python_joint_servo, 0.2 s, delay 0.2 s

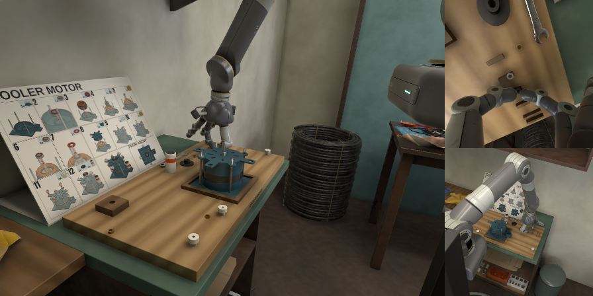R joints 27 59 4 92 -19 29 14, 609 -249 38, 7 -5 -100, 81 -58 9, 4, tips 0 -16 158, 30 124 157, 0 12 160, -30 124 157. Torso joints 884. Camera 305 635 379, 28 -90 -34, -95 -32 6
arm.servo_j([0.474, 1.028, 0.078, 1.602, -0.333, 0.502, 0.246])
arm.gripper.move(0.004)
arm.move_thumb(0.000, -0.016, 0.158)
arm.move_index(0.030, 0.124, 0.157)
arm.move_middle(0.000, 0.012, 0.160)
arm.move_ring(-0.030, 0.124, 0.157)
torso.move(0.884)

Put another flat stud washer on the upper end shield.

arm.servo_j([0.474, 1.025, 0.078, 1.603, -0.333, 0.502, 0.246])
arm.gripper.move(0.002)
arm.move_thumb(0.000, -0.016, 0.157)
arm.move_index(0.030, 0.122, 0.159)
arm.move_middle(0.000, 0.010, 0.159)
arm.move_ring(-0.030, 0.122, 0.159)
